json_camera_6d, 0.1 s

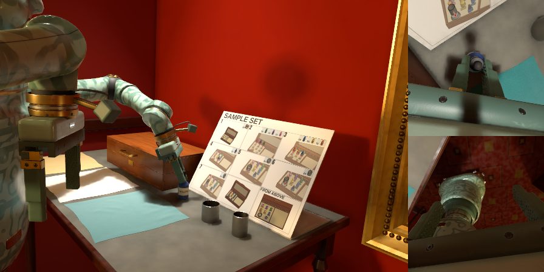R -218 88 491, -5 98 19, 1 19 -98, 110. L -67 129 1030, 35 92 14, -8 18 -98, 20. Base. Camera 1200, 5 -98 -19
{"right": {"position": [-0.218, 0.088, 0.491], "rotation": [0.999, 0.048, 0.020, 0.010, 0.194, -0.981], "gripper": 0.110}, "left": {"position": [-0.067, 0.129, 1.030], "rotation": [0.931, -0.335, -0.144, -0.085, 0.184, -0.979], "gripper": 0.020}, "base": [0.000, 0.000, 0.000]}

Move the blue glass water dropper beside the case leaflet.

{"right": {"position": [-0.218, 0.088, 0.491], "rotation": [0.999, 0.048, 0.020, 0.010, 0.194, -0.981], "gripper": 0.110}, "left": {"position": [-0.068, 0.132, 1.032], "rotation": [0.931, -0.335, -0.144, -0.085, 0.184, -0.979], "gripper": 0.010}, "base": [0.000, 0.000, 0.000]}
